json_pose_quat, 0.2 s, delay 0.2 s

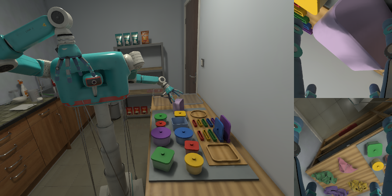R 354 -1 1386, 0 0 -100, 0 100 0, 126, tips 0 -73 123, 72 0 123, 0 72 123, -72 0 123. L -222 632 999, 42 55 -72, -43 -58 -69, 126, tips 0 72 124, 73 0 124, 0 -73 123, -72 0 123. Base. Camera 1001 215 1485, -93 11 -34, 15 99 -9
{"right": {"position": [0.354, -0.001, 1.386], "rotation": [0.000, 0.000, -1.000, 0.000], "gripper": 0.126, "thumb": [0.000, -0.073, 0.123], "index": [0.072, 0.000, 0.123], "middle": [0.000, 0.072, 0.123], "ring": [-0.072, 0.000, 0.123]}, "left": {"position": [-0.222, 0.632, 0.999], "rotation": [0.351, -0.881, 0.293, -0.122], "gripper": 0.126, "thumb": [0.000, 0.072, 0.124], "index": [0.073, 0.000, 0.124], "middle": [0.000, -0.073, 0.123], "ring": [-0.072, 0.000, 0.123]}, "base": [0.000, 0.000, 0.000]}

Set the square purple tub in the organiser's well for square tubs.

{"right": {"position": [0.354, 0.000, 1.386]}, "left": {"position": [-0.215, 0.643, 1.003], "rotation": [0.210, -0.925, 0.309, -0.072]}}
